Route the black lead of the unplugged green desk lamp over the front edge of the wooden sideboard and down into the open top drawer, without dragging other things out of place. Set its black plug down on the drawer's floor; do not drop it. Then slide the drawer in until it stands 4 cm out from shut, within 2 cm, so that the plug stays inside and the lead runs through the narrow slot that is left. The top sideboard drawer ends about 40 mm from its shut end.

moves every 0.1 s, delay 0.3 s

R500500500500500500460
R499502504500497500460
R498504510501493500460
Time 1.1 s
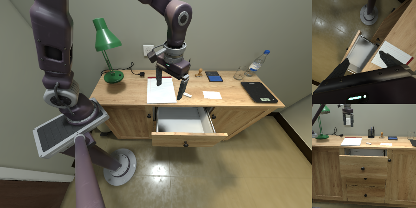C552 R514584334500600500431500573110e458491327

R496507517502488499467
R494510524502484499500
R493511528502481499500
R493512529502480499500
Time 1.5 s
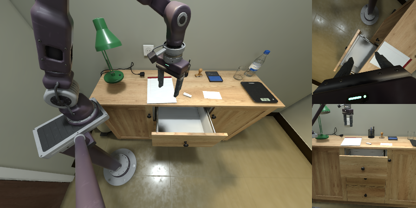C552 R514585336500600501427500568070e458491328

R493512529503480499500
R493512529503480499500
R493511529503481499500
R493511529503481499500
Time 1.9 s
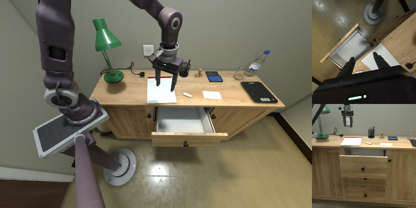C552 R511589346501600503413499550067e458492330

R493511529503481499500
R493512529503480499500
R492512529503480499500
R493511529503480499500
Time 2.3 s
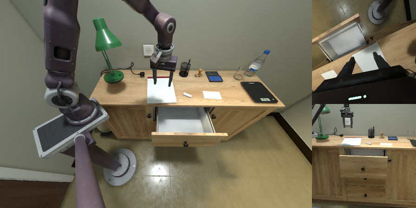C552 R508595359501600507402499521067e460493333

R492512529503480499500
R493512529503480499500
R492512529503480499500
R492511529502481499500
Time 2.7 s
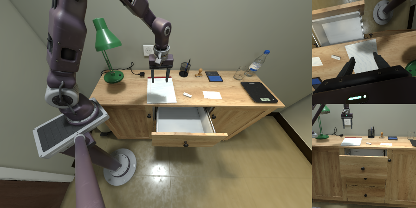C552 R505600371499599511400500493067e462496337

R492512530502480499500
R492512530503480499500
R491512530503481499500
R490512530503481499500
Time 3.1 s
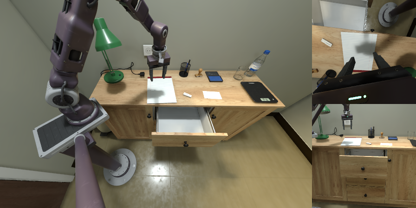C552 R502604383497599513406502466067e466500341

R490513530503481499500
R490512530503480499500
R489512531503480499500
R489512531503481499500
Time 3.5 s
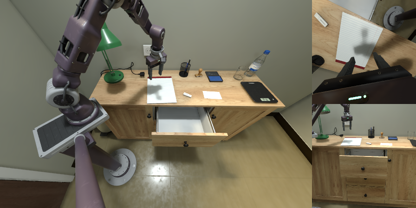C552 R499610395494599515419504441067e469505347

R489513532503481499500
R488513532503481499500
R487513532503480499500
R487514533503480499500
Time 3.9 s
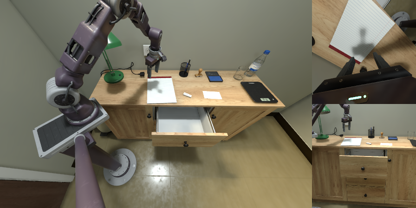C552 R494615408491598516439507421067e472512353

R487514532503481499500
R486514533504481499500
R486513533504481499500
R487512530503482499500
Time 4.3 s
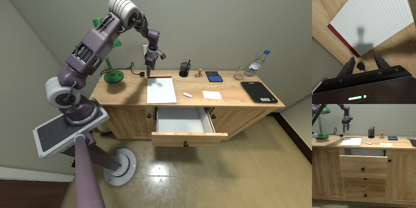C552 R489620421488598516463511408067e474521361

R489510525502485499500
R492508518502490500500
R496505510501495500500
R498502504501498500500
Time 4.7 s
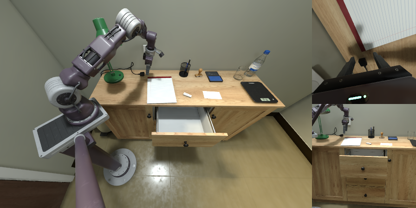C552 R484625433484597516488514402067e474531369

hold
hold
hold
R497503502
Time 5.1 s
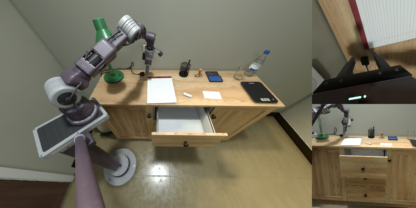C552 R482627437483597516495515401067e473536373

R493507503
R488514504500499500500
R484518505
R483518505
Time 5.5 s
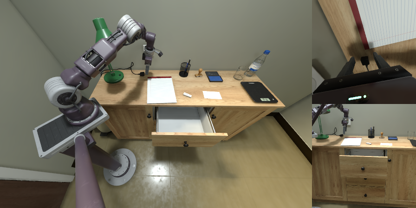C552 R482627437483597516495516401067e473536372

R485516504
R488515503
R488514503
R490511502
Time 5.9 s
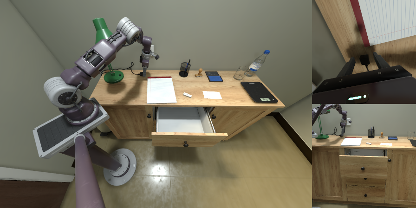C552 R476634439483597516496515401067e471539375

R493508501
R496504501
hold
hold
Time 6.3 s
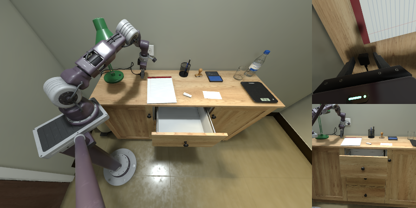C552 R471640440483597516496516401067e469541378

hold
R500500500500500500460
R500500500500500500460
R500500500500500500460
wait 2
R500500500500500500460
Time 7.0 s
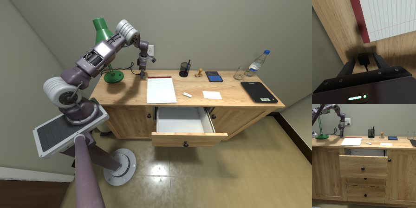C552 R471640440483597516496516401067e469541378

R500500500500500500490
R500500500500500500490
R502498499500500500490
R505493498500500500490
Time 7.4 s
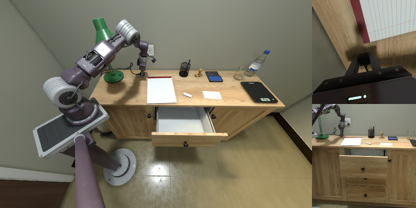C552 R471640440483597516496516401035e469541378

R509485495
R513479491
R518474488
R523471485
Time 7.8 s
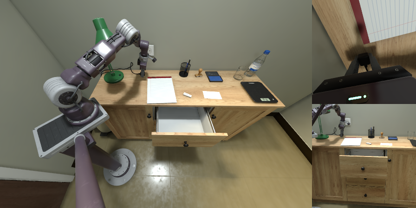C552 R472639440483597516496516401035e469540378

R527470482
R530471479
R528473479
R525476482
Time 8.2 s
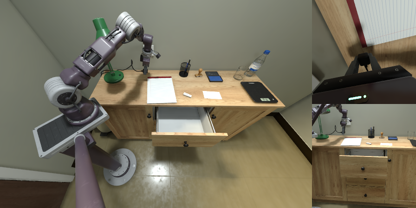C552 R480628434483597516496516401035e473534372

R519483487
R513488491
R507494495
R503497498
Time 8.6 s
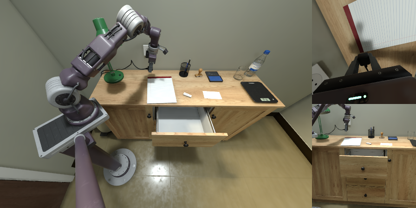C552 R490618427483597516496516401035e477528364

hold
hold
hold
hold
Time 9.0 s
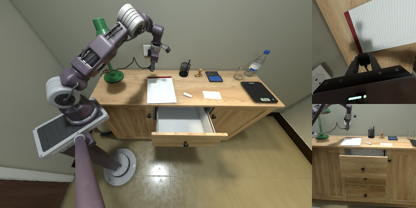C552 R493615425483597516496516401035e478527362

hold
hold
hold
hold
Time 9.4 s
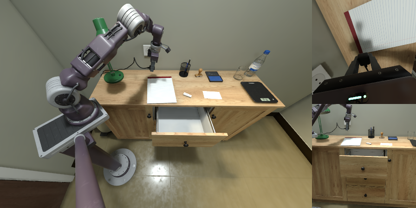C552 R493615425483597516496515401035e478527362

hold
hold
R505500495500501500500
R511499490500503499500
R520499482500505498500
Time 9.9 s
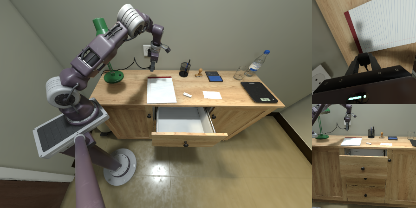C552 R493615425483597516496515401035e478527362

R528498475500507498500
R537498468500510498500
R541498464499511497500
R544498461499512497500
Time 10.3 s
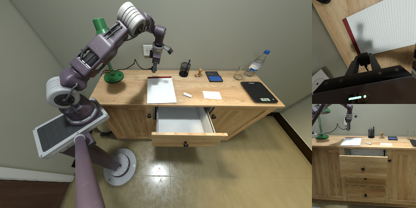C552 R497615421485597517492516402035e479526359

R544498461499512497500
R544498461499512496500
R544498461499512496500
R545498460500512496500
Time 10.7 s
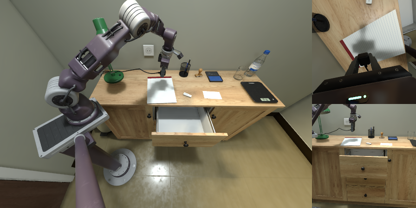C552 R515614405492598518476516404035e484523349

R545498460500512496500
R544498461499512496500
R544498461499512497500
R544498461500512497500
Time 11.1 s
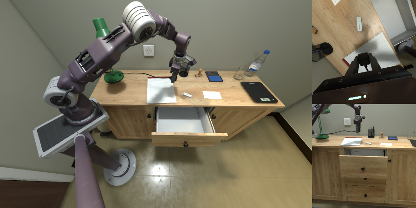C552 R532614389500598519461517409035e488523340

R543499460500512496500
R543502461499512496500
R542508461499512496500
R539518463499512496500
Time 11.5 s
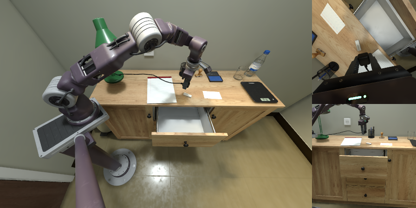C552 R550613373507598518447519417035e492527333

R535527465499512496500
R528538470500511497500
R521547476500509497500
R514552483500507497500
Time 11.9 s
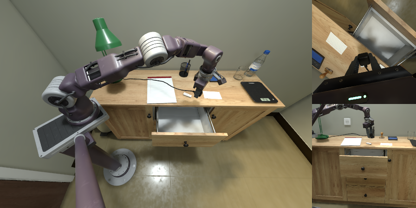C552 R566618357514598515435520427035e497536329

R508555487499506497500
R502556491500505498500
R498556493500504498500
R494556495500503499500
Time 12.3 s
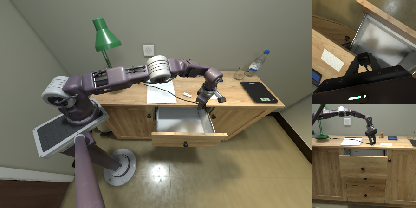C552 R573637348518597513428522435035e502552327

R491556496499502499500
R487555498
R484554499500501499500
R480550500
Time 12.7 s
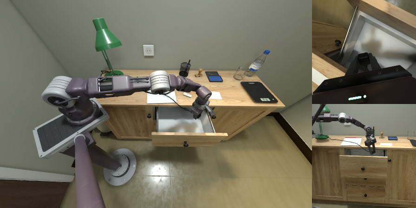C552 R572660345520597512425523438035e503565326

R477544501
R473536501
R470529501
R471522500
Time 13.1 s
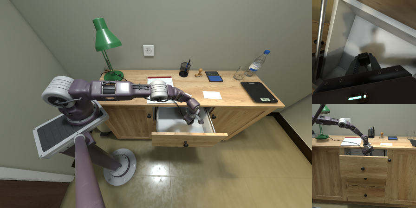C552 R564681345521597512424524439035e502577327

R475517499
R481513500
R487511500
R491510500
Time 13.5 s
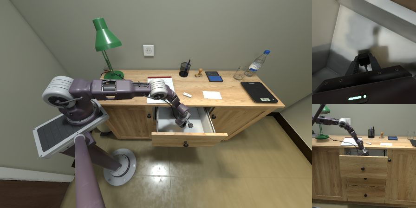C552 R553692345521597512424524439035e501577330

R493509500
R496505500
hold
hold
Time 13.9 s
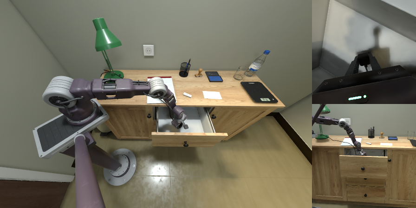C552 R548696345521597512424524439035e501578333

hold
R500502500500500500521
hold
hold
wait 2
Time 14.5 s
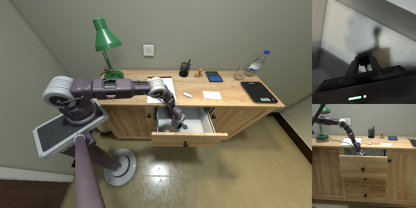C552 R547697345521597512424524439035e500578333

hold
R500496500
R500489499
R500480499
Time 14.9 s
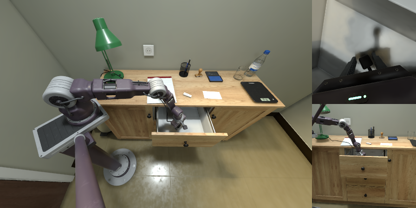C552 R547697345521597512424524439056e500579333

R500470498
R500461497
R500452497
R500446497500501501500
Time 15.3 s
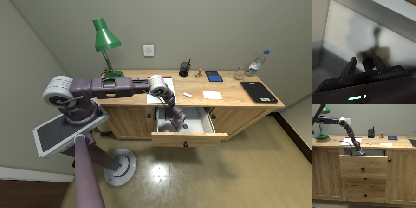C552 R547693345522597512425524439056e501574334

R499442496500501502500
R499443493501503503500
R499444488502506504500
R499451485503508505500
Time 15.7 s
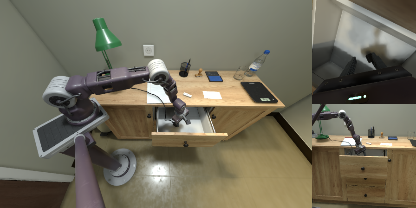C552 R547675344522597512424525439056e501556333

R499459485503509506500
R499469487503508505500
R499479491503506504500
R500488494
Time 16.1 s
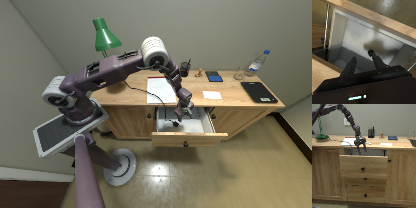C552 R547653340519597513419523446056e498536325

R500495498
hold
R500500500
hold
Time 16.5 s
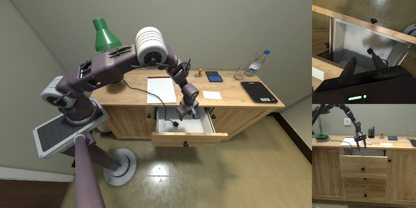C552 R546643336515598515414520454056e496530317

R500500499500501500460
R500500494500503501460
R499499486501505503460
R499499474502509506500
R498498464503513508460
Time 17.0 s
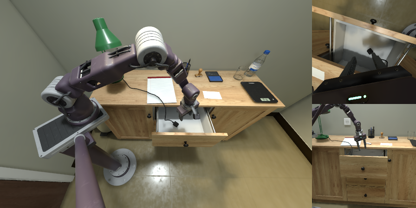C552 R546643335515598515413520454056e496530317

R498497456504516509470
R497497454504517509500
R498498453503517509500e500510475
R498501454503517510500e503514484
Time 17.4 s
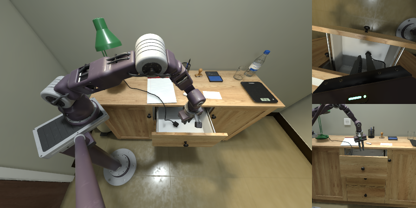C552 R546642324509598516406514468016e496531309

R498511459503516509500e506523489
R498523466503513507500e508531491
R499534478502509505500e510537498
R500538491e510536505
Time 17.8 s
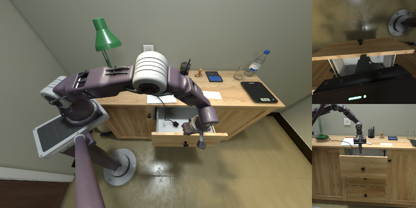C552 R544642305501598520400502491000e496535298

R500534503
R500524509
R501514513
R501507515
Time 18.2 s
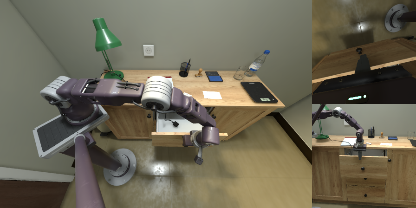C552 R544654298497597523400496502000e500549296

R501503517
R500501517
R500500519
R500500525
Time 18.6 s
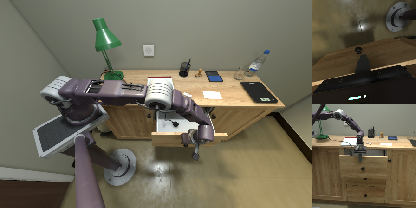C552 R544661303497597523400497502000e502554299

R501500535
R501500539
R501500542
R501500543
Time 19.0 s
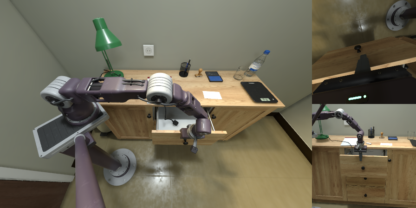C552 R544661310497598521400497502000e502552304

R501500543
R501500543
R501500542
R501500542
